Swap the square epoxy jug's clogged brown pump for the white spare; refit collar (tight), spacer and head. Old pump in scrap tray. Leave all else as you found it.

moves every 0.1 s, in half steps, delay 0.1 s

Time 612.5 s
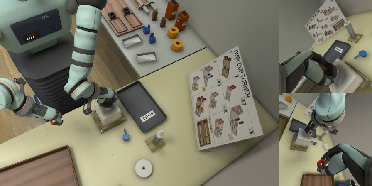C561 R443683319500600500599500483018t513523604i518554605m503552605e347627315 L488703348500600500411500455037t513486605i518436605m504436605e475610393

L500492503500510500500t500501500i500499500m500499500
L499492504500518500500
L501494506500552500500t499501500i500498500m500498500
L501496506500588500500t499502500i500498500m500498500
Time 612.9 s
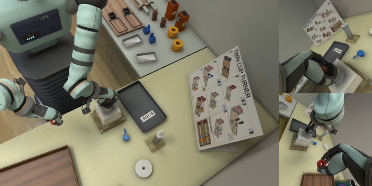C561 R443683319501600500599500483018t513523604i518554605m503552605e347627315 L488703348500600500406500467041t513488605i518434606m503435605e477607395

L501498506500604500500t499503500i500497500m500496500
L500500503499606502500t499504500i500495500m500495500e579494545
L500502503499606502500t500503500e608518554
L502502501499606502500t500501500i500498500m500498500e622536566
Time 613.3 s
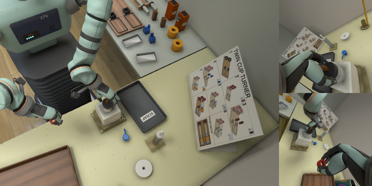C561 R443683319501600500599499483018t513523604i518554605m503552605e348627315 L488703348500600500410500543048t513492605i518430606m503431605e494606406

L502500501499606502500
L503498503500606500500
L502498504500606500500
L502500504499598502500e531506541
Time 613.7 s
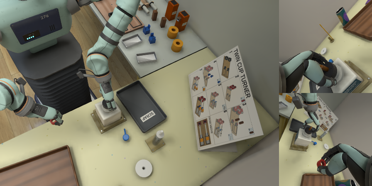C561 R443683319500600500599500483018t513523604i518554605m503552605e347627315 L488703348500600501468499595050t513492605i518429606m503430605e513613421

L503498503497562500500
hold
hold
hold
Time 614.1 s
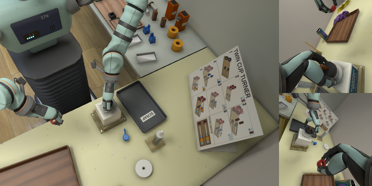C561 R443683319500600500599500483018t513523604i518554605m503552605e347627315 L489703348501600500505500600050t513492605i518429606m503430605e514612423

L499498502
hold
Lt500495500i500504500m500505500
hold
Li500504500m500505500
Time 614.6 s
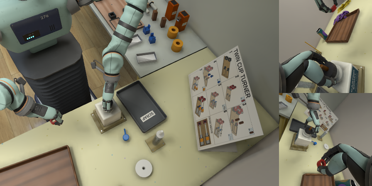C561 R443683319500600500599500483018t513523604i518554605m503552605e347627315 L489703348500600500505500600044t513489605i518432606m503433605e514612423

Lt500496500i500505500m500505500
Lt500496500i499500500m500501500
Lt500496500
Rt500508499i500495499 Lt500496499i500504499m500502499
Lt501488498i500510499m500506499
Lt501481495i500516497m500509497
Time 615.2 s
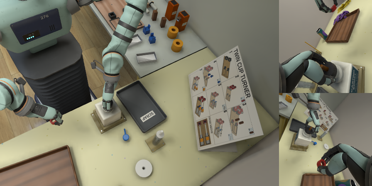C561 R443683319500600500599500483018t513523605i518554605m503552605e347627315 L489703348500600500505500600040t513486605i518433605m503434606e514612423

Lt502480495m500509498
L499498504502480501500t502479495i499516497m500510498
L499496504500442500500
L499496504500416500500t502479495
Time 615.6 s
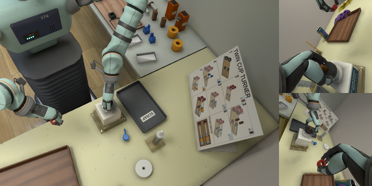C561 R443683319500600500599500483018t512523605i518554606m503552605e347627315 L489704348500600501493499600037t513485604i518435605m503436605e514613422

L499496502499410502500m501509498e457488448
L499496502498408499500
L499494502500406497500
L499494502501406498500
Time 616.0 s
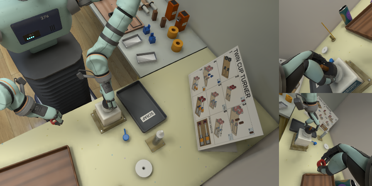C561 R443683319500600500599500483018t512523605i518554606m503552605e347628315 L489703348500600500432500573037t513485604i518435605m503436605e503610410

L500494503500408500500
L500494503498408499500
L500494503500406497500
L500494503501408498500
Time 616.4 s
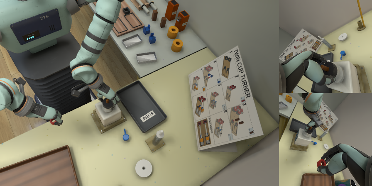C561 R443683319500600500599500483018t512523605i518554606m503552605e347628315 L489703348500600500401500512037t513486604i518435605m503436605e486608399

L500494503500408500500t500478495e440518460
L500496503500430500500e449514470
L500496503500466500500
Rt501508498m500499500
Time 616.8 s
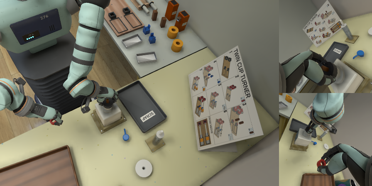C561 R443683319501600500598500483018t512523605i518554606m503552605e348627315 L488702348500600500410500456037t512486604i518435605m503436605e476610393

hold
hold
L500486503
L500478503
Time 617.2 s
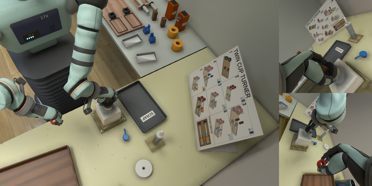C561 R443683319501600500599500483018t513523605i518554606m503553605e347627315 L488702348500600500411500454037t512486604i518436605m503436605e476609394

L499482504
hold
hold
hold
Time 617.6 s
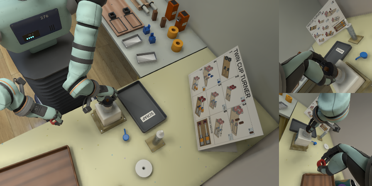C561 R443683319501600500599500483018t513523605i518554606m503553605e347627315 L488699348500600500411500455037t512486604i518436605m503436605e476608394

hold
L500476503500508500500t501479495i500513497m500507498
L505454504500518500500t501482496i500511498
L516444508500526500500t501484497i500510498m500506498
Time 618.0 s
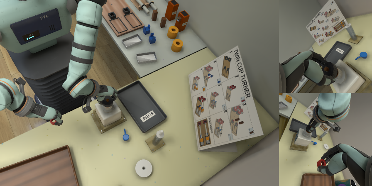C561 R443683319501600500599500483018t513523605i518554606m503553605e347627315 L488696348500600500409500458037t512486604i518436605m503436605e477605397

L534446515500532500500t501485497i500509498
L560464524499536502500t501486498i500508499m500505499
L582488532499538502500
L591506534500538500500t501487498
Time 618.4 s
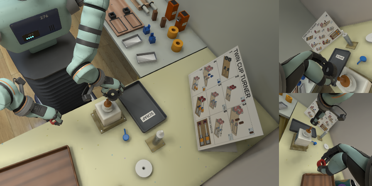C561 R443683319501600500599499483018t513523605i518554606m503553605e348627315 L498688352500600500402500483038t512486604i518435605m503436605e489599409

L587516533501538498500i499508499e589520556
L581528531500536500500t501488498e605546562
Rt502508498i499494498m500498499 L577538530500536500500e614572567
L575548529498538499500e600578568
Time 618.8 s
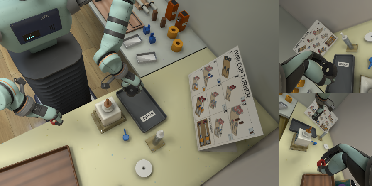C561 R443683319501600500599499483018t513523605i518554606m503553605e347628315 L517693359499600500401499511038t512486604i518435605m503436605e511608423

L575554529498538499500i500507499m501505499e575570563
L571560528498536499500e564574561
L569560526498536499500e554570563
L569558526498538499500
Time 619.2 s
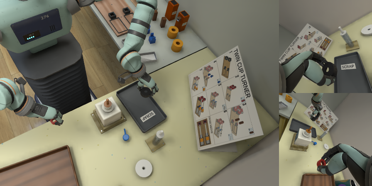C561 R443683319500600500599500483017t513523605i518554605m503553605e347628315 L533706364500600500408500538038t512486604i518435605m504436605e525623438

L569558526499538502500
L569562526499538502500
L568560525498538499500
L560564522498536499500
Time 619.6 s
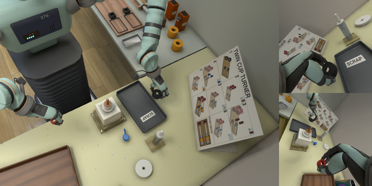C561 R443683319500600500599500483017t513523605i518554605m503553605e347627315 L549719370499600500422499563038t512486604i518435605m504436605e530633447

L548568517499536502500
L528570510499530502500
L510566503498522499500
L500550500
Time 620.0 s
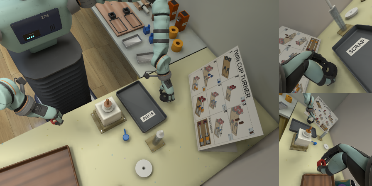C561 R444683319500600500598500483017t513523605i518554605m503553605e347627315 L558735374499600501440499580038t512486604i518435605m504436605e532643447

L497528500
L497512500t502488498m500505499
L497500500
hold
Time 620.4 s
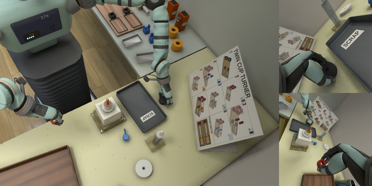C561 R443683319500600500599500483017t513523605i518554605m503553605e347627315 L558741374500600500442500582038t513486604i518435605m504436605e532647446

Rt500508498
Lt501491499i499505499m500503499
Lt500497500i500502500m500501500
L499498502t500501500i500499500m500499500
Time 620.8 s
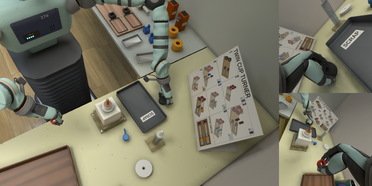C561 R443683319500600500599500483017t513523605i518554605m503553605e347627315 L558741374500600500442500582038t514487604i518435605m503436605e532647446

Lt500501500i500499500m500499500
L499494502t500502500i500498500m500498500
L499476502499500502500t500502500i500497500m500497500e496476492
L497458500500502503500t500505500i500495500m500494500e494460495
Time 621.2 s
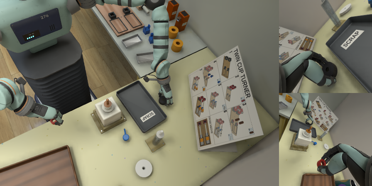C561 R444683319500600500599500483017t513523605i518554605m503553605e347628315 L558740374500600500442500582042t513489605i518433605m503434605e532645446

L494452501497504510500t500503500i500497500m500495500e493456496
L494452501494504516500e492458488
L497454500492504519500m500499500e496476505
Re504502498 L487452494491506524500t499500500e505510541
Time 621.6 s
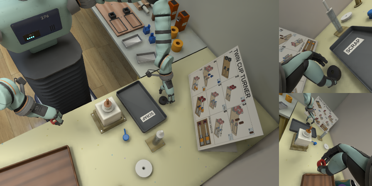C561 R443683319500600500599500483017t513523605i518554605m503553605e347627315 L557730373491600497445497583050t513492605i518430605m503429605e531636447

L471448491488510529500e509532555
L459444489485512534500
L452448483485512534500
L449450480486510535500
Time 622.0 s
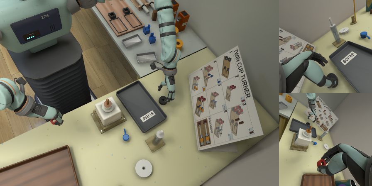C561 R444683319500600500599500483017t513523605i518554605m503553605e347628315 L551720371469594489451494587050t513492605i518430605m503429605e532642457

L446450481486510535500
L446452481486510535500e504530508
L447452479486510535500e503538505
L449456480485510534500e503540503
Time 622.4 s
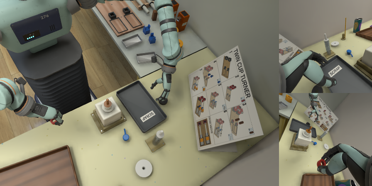C561 R443683319500600500599500483017t513523605i518554605m503553605e347628315 L539709366445582483460492591050t512492605i518430605m503429605e533647460

L447458482485510534500e503546500
L444464479486510535500e502550494
L444468477486510535500e500554487
L440476476486510535500e498560483
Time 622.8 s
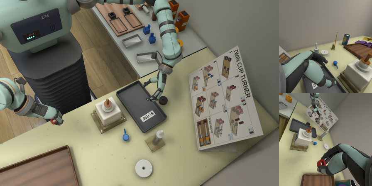C561 R444683319500600500599500483017t513523605i518554605m503553605e347628315 L527700361425563480469493595050t512492605i518430605m503429605e533657460

L438482477486510532500e495566481
L437490476486510532500e491576477
L435494475486510535500e486582473
L441498477487510531500e482580472
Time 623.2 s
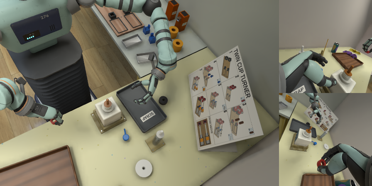C561 R443683319500600500599500483017t513523605i518554605m503553605e347628315 L513697355410540481478497597050t512492605i518430605m503429605e531672456

L449500480489508525500e479568475
L466500487494504516500e484544482
L484500497496500507500e492520491
L496498502499500502500
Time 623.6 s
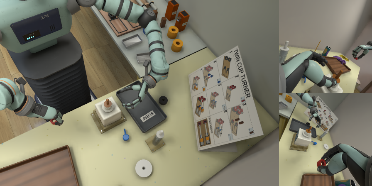C561 R443683319500600500599500483017t513523605i518554605m503553605e347628315 L504697351404524483483500598050t512492605i518430605m503429605e528682453

hold
Lt500499500i499501500m500501500
L488500498t500495500i499505500m500505500
L474504497e493522496
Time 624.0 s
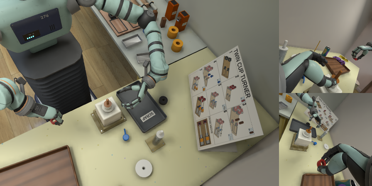C561 R443683319500600500599500483017t513523605i518554605m503553605e347628315 L504697351404524483483500598049t512492605i518430605m503430605e528682453

L461506496t500495500i500505500m500505500e488532495
L454508493t500496500i500505500m500505500e487532494
L455506494t500496500i500505500m500505500e485530493
L464506496t500496500i500505500m500505500e485530493
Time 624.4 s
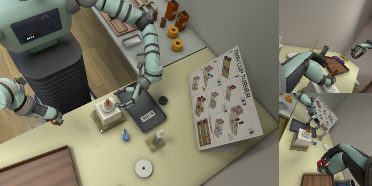C561 R443683319500600500599500483017t513523605i518554605m503553605e347628315 L496699349404524483483500598037t513486605i517436605m503436605e525689453

L471504497t500496500i500505500m500505500e487526494
L476502498t500496500i500505500m500505500e490520494
L483500499t500496500i500505500m500505500
Lt500495500i500505500m500505500
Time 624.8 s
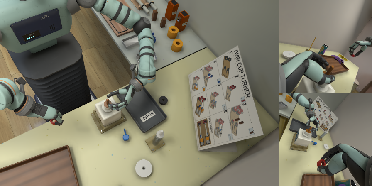C561 R443683319500600500599500483017t513523605i518554605m503553605e347628315 L490700348404524483483500598027t513482605i517442605m503442605e523693452

Lt500495500i500505500m500505500
Lt500495500i500505500m500505500
Lt500495500i500505500m500505500
Lt500495500i500505500m500506500
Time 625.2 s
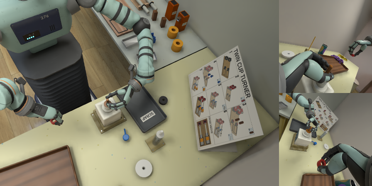C561 R443683319500600500599500483017t513523605i518554605m503553605e347628315 L490700348404524483483500598016t513477605i517448605m503448606e523693452

Lt500495500i500505500m500506500
Lt500495500i500501500m500501500
Lt500495500m500500499
Lt500497499i500504499m500503499
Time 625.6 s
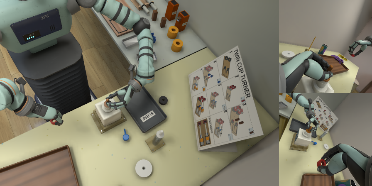C561 R443683319500600500599500483017t513523605i518554605m503553605e347628315 L490700348404524483483500598009t513472605i517451606m503451606e523693452

L497490503t501490496i500510496m500507497
L499482502t502482492i499516494m501510496e498500496
L499474502t503478490i499517493m501511495e501498496
L497470503i499515494
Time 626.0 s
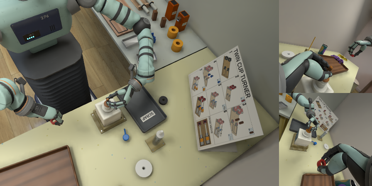C561 R444683319500600500599500483017t513523605i518554605m503553605e347628315 L490699348404524483483500598006t511471604i517453605m503452606e524692452

L497476503t505478491m500509496
L499482502
hold
hold
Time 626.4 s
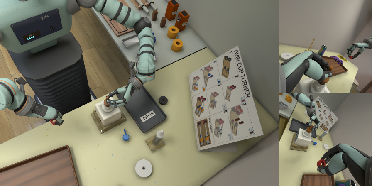C561 R443683319500600500599500483017t513523605i518554605m503553605e347628315 L490695348404524483483500598005t511471604i517453605m503452606e524691452

L499478502
L499454504
L497428503t505480492i500513494m501508496
Rt499508498 L497406503
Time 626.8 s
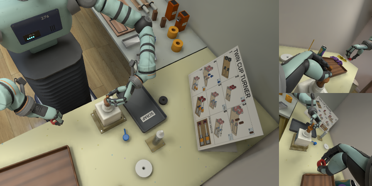C561 R444683319500600500599500483017t513523605i518554605m503553605e347628315 L490689348404524483483500598005t512471604i517453605m503453606e527686452

L497400503m501507497
L502404504498500499500t503481492i498512495
L514430514496504492500
L527462527496508483500
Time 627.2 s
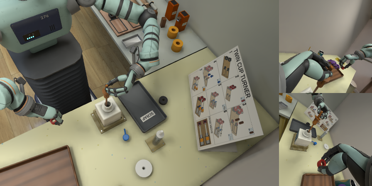C561 R443683319500600500599500483017t511523605i518554605m503553605e347628315 L490669349405525483483501599005t513471604i520454605m504453606e530675452

Rt502508498 L538488539493512474500
L544506547492516470500e502498517
L544514550491516467500e499502517
L544518547491516467500
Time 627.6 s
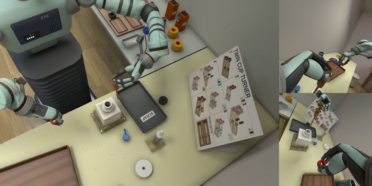C561 R443683319500600500599500483018t512523605i518554605m503553605e347628315 L499668358410543490493508599005t513471604i520453605m504453606e531673456

L541522545491516467500
L536528541493516465500t504482493i497512495
L529534534493516465500
L524540531493516465500
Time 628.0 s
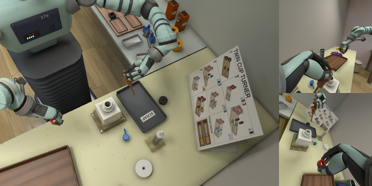C561 R443683319500600500599500483018t512523605i518554605m503553605e347628315 L509675367424564496508514599005t514471604i519453605m504453606e531672461

L518548525491516467500
L515554520491516467500
L508560515494516466500
L505564512494516466500t501481493m500504498
